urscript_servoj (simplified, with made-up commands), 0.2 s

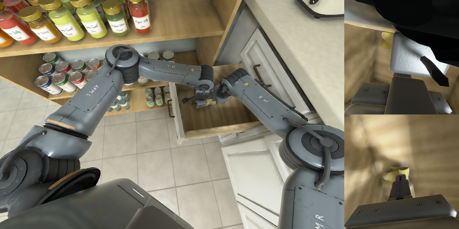R joints 94 0 -121 57 -54 10 24, 646 -17 548, 24 8 -97, -75 -61 -24, 3. L joints 86 16 -102 81 -67 -17 100, 584 57 549, 31 -3 -95, -76 -60 -23, 2. Torso joints 316. Base. Head 31 69. Camera 208 29 1183, 31 19 -93, 52 -85 0
right: servoj([1.6322, 0.0082, -2.1054, 0.9936, -0.9466, 0.1664, 0.4192])
right: rq_move(248)
left: servoj([1.5063, 0.2846, -1.7793, 1.4132, -1.1758, -0.2983, 1.7473])
left: rq_move(249)
set_torso([0.316])
set_base([0.000, 0.000, 0.0000])
set_head([0.5480, 1.2013])

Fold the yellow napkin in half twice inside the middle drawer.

right: servoj([1.6310, 0.0136, -2.1055, 1.0007, -0.9512, 0.1661, 0.4202])
right: rq_move(255)
left: servoj([1.5010, 0.2814, -1.7762, 1.4115, -1.1755, -0.2946, 1.7494])
left: rq_move(255)
set_base([0.000, 0.000, 0.0001])
